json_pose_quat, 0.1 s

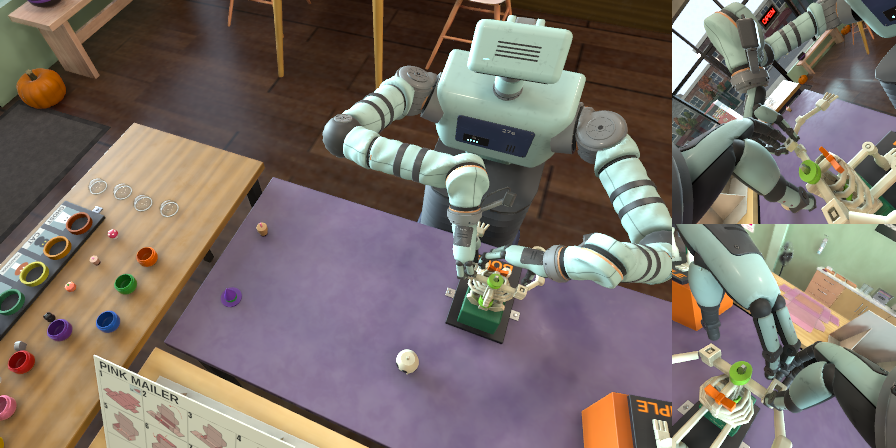R 544 50 233, -9 29 -95, 100 0 -9, 15, tips 13 22 106, 19 49 104, 4 50 103. L 543 111 255, -1 -19 -98, 4 98 -19, 73, tips 12 3 104, 18 -82 105, 4 -82 105. Base. Camera 1065 35 1098, -49 -28 -82, -40 91 -7
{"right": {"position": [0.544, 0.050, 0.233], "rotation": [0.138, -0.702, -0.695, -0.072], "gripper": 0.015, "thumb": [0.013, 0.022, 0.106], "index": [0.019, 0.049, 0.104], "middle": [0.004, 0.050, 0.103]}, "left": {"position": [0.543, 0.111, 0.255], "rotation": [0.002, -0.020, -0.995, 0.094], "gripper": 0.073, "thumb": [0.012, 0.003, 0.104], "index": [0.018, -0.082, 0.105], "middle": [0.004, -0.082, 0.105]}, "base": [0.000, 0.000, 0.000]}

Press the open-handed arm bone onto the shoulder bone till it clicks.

{"right": {"position": [0.545, 0.050, 0.230], "rotation": [0.139, -0.702, -0.695, -0.072], "gripper": 0.000, "thumb": [0.014, 0.041, 0.101], "index": [0.018, 0.040, 0.100], "middle": [0.004, 0.043, 0.100]}, "left": {"position": [0.542, 0.108, 0.250], "rotation": [-0.001, -0.024, -0.995, 0.094], "thumb": [0.012, 0.004, 0.104]}}
